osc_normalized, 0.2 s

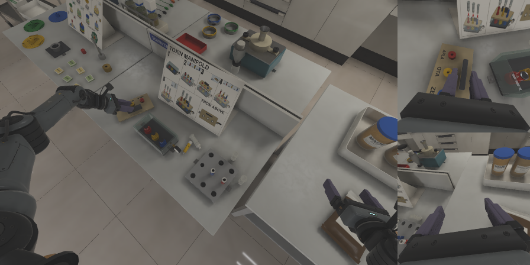R 512 -307 279, 80 17 -58, 21 -98 0, 94. L 516 615 63, 60 -37 -71, -53 -85 0, 30. Base. Head 29 63. Camera 215 31 836, 40 22 -89, 49 -87 0

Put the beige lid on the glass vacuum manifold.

[0.000, 0.000, 0.000, 0.000, 0.000, 0.000, -1.00, 0.055, -0.038, -0.114, 0.000, 0.000, 0.000, 0.36, 0.000, 0.000, 0.000, 0.000, 0.000]
